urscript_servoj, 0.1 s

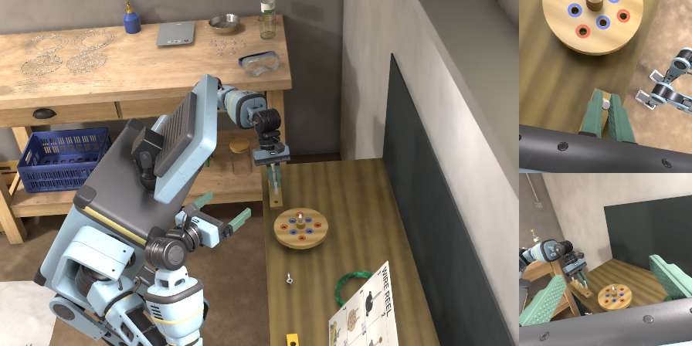R joints 95 30 -5 139 -94 76 20, 386 -100 389, 39 92 -7, 92 -38 4, 110. L joints 86 92 -42 132 -72 72 -25, 391 325 100, 19 -39 -90, -91 -42 -1, 10. Torso joints 303. Camera 802 -1116 1375, -24 74 -63, 96 26 -6
servoj([1.6551, 0.5182, -0.0947, 2.4212, -1.6486, 1.3246, 0.3525]) # right
rq_move(0) # right
servoj([1.4977, 1.6048, -0.7408, 2.3073, -1.2636, 1.2645, -0.4360]) # left
rq_move(232) # left
set_torso([0.303])

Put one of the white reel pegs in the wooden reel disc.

servoj([1.6528, 0.5184, -0.0941, 2.4208, -1.6484, 1.3243, 0.3507]) # right
servoj([1.6654, 1.4469, -0.7130, 2.2909, -1.2887, 1.4305, -0.1823]) # left
rq_move(242) # left
